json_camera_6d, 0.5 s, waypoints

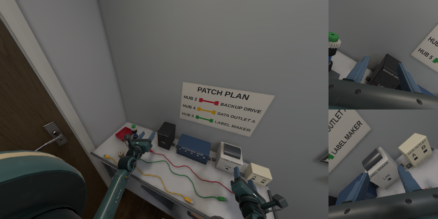R 353 297 488, 44 -21 87, 71 67 -20, 62. L -95 143 648, 30 -44 85, 92 -11 -39, 62. Base. Camera 1435, 0 -83 -55
{"right": {"position": [0.353, 0.297, 0.488], "rotation": [0.542, -0.712, -0.446, 0.713, 0.671, -0.205], "gripper": 0.062}, "left": {"position": [-0.095, 0.143, 0.648], "rotation": [-0.261, -0.892, -0.369, 0.916, -0.108, -0.386], "gripper": 0.062}, "base": [0.000, 0.000, 0.000]}

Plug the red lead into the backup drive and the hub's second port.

{"right": {"position": [0.355, 0.317, 0.497], "rotation": [0.566, -0.691, -0.449, 0.605, 0.719, -0.342], "gripper": 0.063}, "left": {"position": [-0.096, 0.145, 0.650], "rotation": [-0.264, -0.893, -0.365, 0.920, -0.120, -0.372], "gripper": 0.063}, "base": [0.000, 0.000, 0.000]}
